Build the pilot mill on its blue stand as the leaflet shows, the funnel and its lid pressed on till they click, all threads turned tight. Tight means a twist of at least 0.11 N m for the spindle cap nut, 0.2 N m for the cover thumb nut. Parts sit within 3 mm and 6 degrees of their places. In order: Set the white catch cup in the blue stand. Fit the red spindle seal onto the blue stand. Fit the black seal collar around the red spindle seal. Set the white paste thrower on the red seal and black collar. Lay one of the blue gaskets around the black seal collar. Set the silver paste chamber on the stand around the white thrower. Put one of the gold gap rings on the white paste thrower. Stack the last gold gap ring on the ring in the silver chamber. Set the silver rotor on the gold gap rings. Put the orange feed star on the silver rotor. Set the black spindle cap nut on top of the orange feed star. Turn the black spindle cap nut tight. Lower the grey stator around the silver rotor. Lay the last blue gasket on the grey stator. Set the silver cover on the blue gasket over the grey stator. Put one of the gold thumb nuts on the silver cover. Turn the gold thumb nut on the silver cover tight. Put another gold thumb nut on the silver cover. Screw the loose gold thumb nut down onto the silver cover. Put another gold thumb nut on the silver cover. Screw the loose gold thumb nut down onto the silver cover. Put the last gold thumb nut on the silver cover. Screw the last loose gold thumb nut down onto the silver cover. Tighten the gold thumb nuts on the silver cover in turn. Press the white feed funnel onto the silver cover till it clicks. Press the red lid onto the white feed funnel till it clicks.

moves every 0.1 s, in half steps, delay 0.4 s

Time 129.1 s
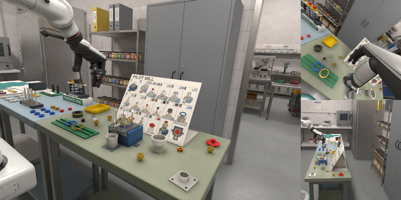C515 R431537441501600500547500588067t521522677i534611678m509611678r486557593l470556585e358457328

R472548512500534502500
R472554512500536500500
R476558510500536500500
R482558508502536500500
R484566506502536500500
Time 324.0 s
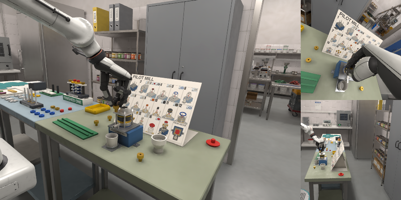C515 R463552426499600502580500560003t524555674i533573676m513588680r485561579l469560572e364453342

R504508482494558500500
R500510490494564500500t493507498
R500510492496568502500t492504499i499499500m499493498
R500512492496570502500t493499500i500502501m499496499r500499502l501499502
R498512494496568502500t497499500m499494498r500498504l501498503
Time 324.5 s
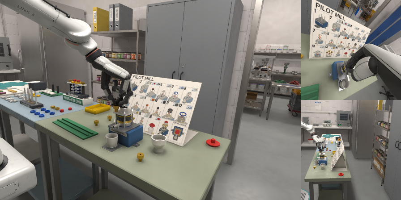C515 R465551425500600502597500525001t528556674i533573676m510584679r485561579l468560573e367453341

R498512496496568502500r500498505l501498504
R498512498496568502500
R498514500496570504500
R498512500498570504500
R496512500498558502500r500500501l501500501
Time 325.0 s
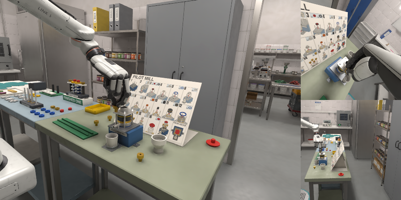C515 R465551424501600501593500464002t523555675i533574677m509583679r485560582l469558574e377451351

R496514502498544502500
R496514502498526504500
Rt503501500i499500500
Ri500499500m500492497r500500499l501500499
Rt504502500r500501498
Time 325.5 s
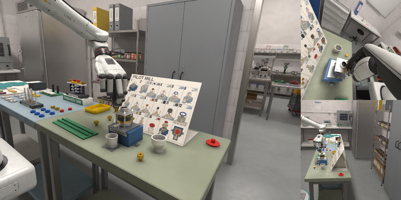C515 R465551424501600500555499417001t519555674i533574677m509583679r486559585l469557577e388453368

R496512500500502502500t504503500r500501497l500501498
Rt503504499i499499499
R496508502500496502500t503500500i499502500m499495497r500499501l501500501
R496506500500490502500t503493502i501509501m499500499r500497505l501497504
R496504500500480500500t502488503i501513501m500504499r500499504l500499504
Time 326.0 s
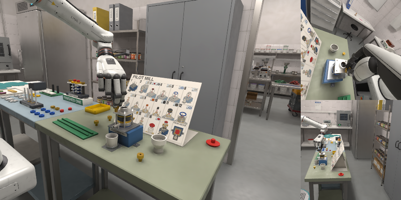C515 R465551424500600499546499411001t519556674i533574677m509583679r486559585l470557577e391454372

R496504500500468500500t502487503i501513501m500505499r500500503l500499503
R496506500500448500500t501484504i500507501r500500503l501500502
R498506498500432500500t500488502m500502500l501500502
R498498496500424500500t500497500i500500501r500500503l501500502
R498500496500426500500t500502499r500500503l500500503
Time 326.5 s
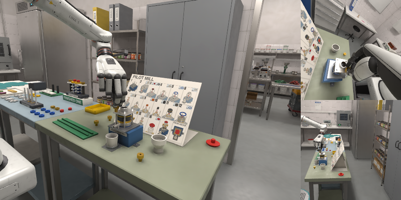C515 R465551424500600499553499415005t521557674i534582677m509584678r486558587l469556579e389453370

R498500498502426500500t500504500r500500503
R498498498502426500500t500503500i500500499r500499502
R498496496502430498500l501500501
R498498498504432498500i500498499
R498496502504440500500i500496499
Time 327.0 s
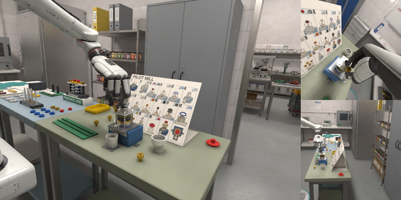C515 R465552424499600498589500455026t522541677i534588678m509589677r486558591l470556582e379451354

R498498506502452500500i501494499
R496498510502456500500i501492499
R492498512504456500500i501491498
R490498512504458500500i503490498
R490498514504460502500i504489497
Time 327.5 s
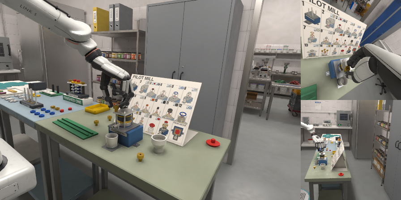C515 R465552422500600498597501524025t522545677i532594679m509589678r486557594l470555585e367452342

R486500516504458504500i505488497
R484500518504458504500i505487497
R480500518506458504500i505487497
R476502520506454506500i505488497
R472502520504452510500i505489496m500500501
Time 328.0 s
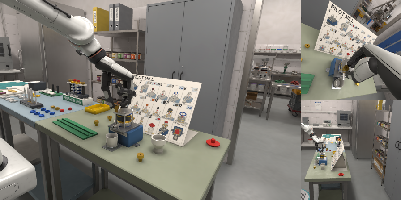C515 R467552421502600497582500557025t522545677i530593679m509589678r486557594l470556585e364453342

R468502520504452512500
R464502519506446512500i504490496
R460502517506438512500
R470502512502432508500i503497499
R498500500502426506500i500502501
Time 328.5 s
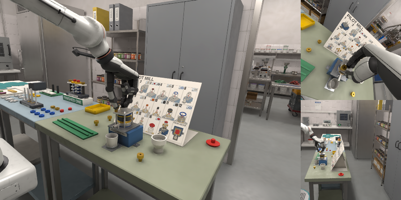C515 R470551421505600498557499582022t522545677i531588678m509587677r486557594l470556585e366452346

R506500498502422506500i499507503
R504500500502422506500i498507503
R502500500500428504500t500501500i499500502m500495500
R502502500500442504500i499496501m500494500
R500502500500456504500i500494500m500494500
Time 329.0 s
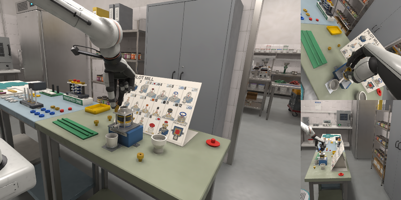C515 R464551425502600500505500600018t522544677i536581675m509588678r486557594l470556585e378451353

R500502500500470502500i499498499m500494500
R500502498t500506499i499495498m500498499r500500499l500500499
R500502498498506502500t500512497i498492498m500497498r500500496l500500497
R500502498498526502500t501517495i498490497m500495496l501500496
R498500498500548502500r500500496l501501496
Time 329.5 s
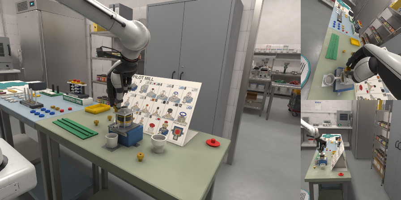C515 R465552425500600502448499585017t522545677i534585679m509583678r486557594l470556585e397454361

R498500498500562500500r500500496l501501496
R498500498500566498500t504515496r500500496
R498500498502568498500t506515496m499493497r500501496l501501497
R498500498502568498500t508514496m499492497r500501496l500501497
R498498500500566498500
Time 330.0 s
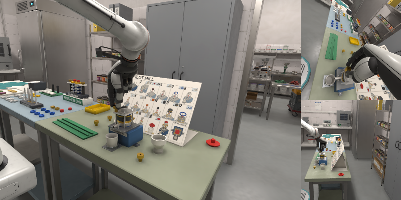C515 R465552424499600501460499592014t519547676i534583679m509582677r486557590l470556581e395453359

R500500500500562496500t512514496r499501496l500501497
R502500498500556496500
R506502496500550496500t508516496i499497499r499502498l500501498
R508502496498544496500t503513497r500502499
R508502494498542498500
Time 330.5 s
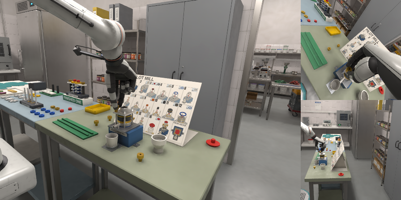C515 R464552424498600500522500598015t516547676i534581678m509586679r486557583l470558575e376451352

R510502492498540498500t498507498i500497499m498487495r500502499l500501499
R512504488496538496500t496509497i500497499m498487495
R510504486496538496500i500497499
R512504486496538498500t497507498i500499500
R512504484496540498500t498505498m496488495l501499501
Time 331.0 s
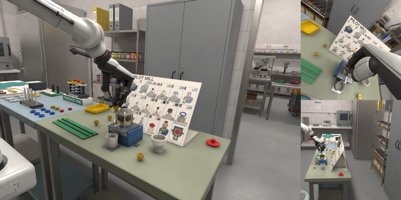C515 R463552426499600501562500578007t526553675i532577677m511588680r486560580l469559573e365452345

R512504482496542498500t499504499m496487495r500500501
R512504478494542498500t499505499i500499500
R508506480494544500500t499506498m497489496
R500510488496552500500t493503499i501500500m499492498
R500510492496558500500t492499500i500502500m500497499r499499501l501499502
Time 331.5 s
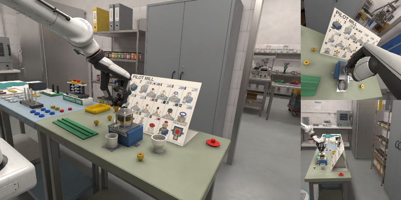C515 R463552427499600502584500554002t523557674i532574676m512587679r486561580l469560572e364453342

R500510492494562502500i500502501m500496499r500499503l501499503
R500512494494566502500t496499500m500495498r500499504l501499504
R500512496496570502500
R498512498496568502500
R498512498496568502500r500499501l500499501
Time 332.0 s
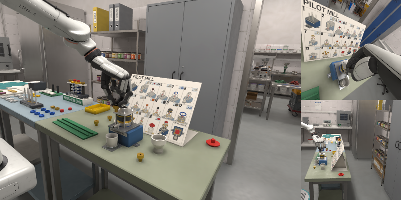C515 R465551425500600502599499512002t526556675i533575676m509583678r486560581l469559574e368452342

R498512498496568502500
R498512500496568502500
R498512502498566504500
R498512500498558504500
R498514500498544504500
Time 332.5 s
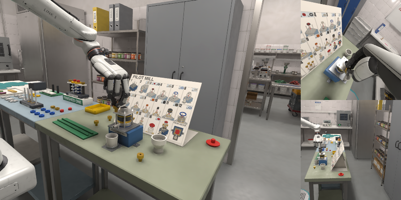C515 R465551424501600501587500451003t520555674i533576677m509583678r486559585l469557578e380451355

R498514502498524502500
hold
hold
R496512500t504498501i500502500r500500501l501500501
R496510500t504494502i501506501m499498499r500500503l501500502
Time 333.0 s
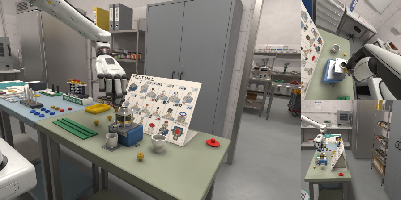C515 R465551424500600500549500413002t518556674i533575677m509584678r486558586l469556578e390454370

Rt504490503i501511501m499503499l501498504
R498508500t503487503i501512501m500505499r500500503l501498504
Rt503485503i500510501m500506500r500500503l500500503
R498508502t503483504i500504501m500503501r500500503l500500502
Rt503483504i500501500r500500503l500501502
Rt501497501r500499502
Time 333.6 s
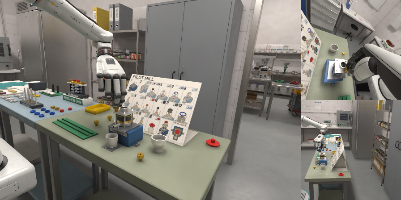C515 R465551424500600499546499411004t519557674i533581677m509584678r486558588l470556580e390454371

Rt500503500
R498494500500498502500t499502499i500503500m500503500r500499501
R498478502500494502500
R492470508500484500500
R482472516500472500500
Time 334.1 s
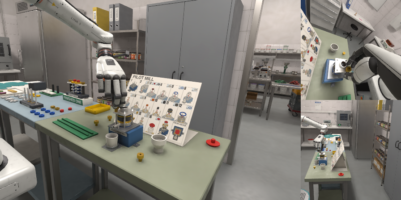C515 R465552425500600499546499411029t522539678i534590678m509590678r486558593l470555585e391454372

R476480524500464500500
R474488528500464500500i500499500
R472496530500464500500
R472498532502462500500
R470500532502462500500
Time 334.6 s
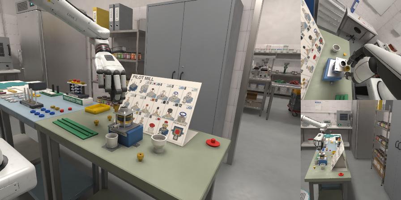C515 R463547427500600499556499417030t521541677i534593678m509592678r486557594l470556585e388453369

R470502530502462500500
R472506532502462500500
R474506532502464500500
R474508530500464500500
R472508530502462500500
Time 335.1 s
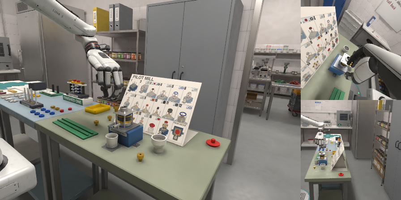C515 R455545435500600498582499443030t521541677i534592678m509593678r486557594l470556585e382452362

R472510530502462502500
R474512528502464500500
R474514528502462500500
R474516526502462500500
R478518526502464500500
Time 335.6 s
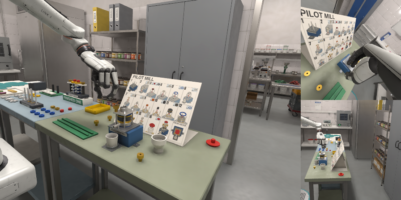C515 R448548445501600498597499476030t521541677i534592678m509593678r486557594l470556585e379451357

R478522526502464502500
R478524524502462502500
R480526522502462500500
R480530520502462500500
R484532518502464500500
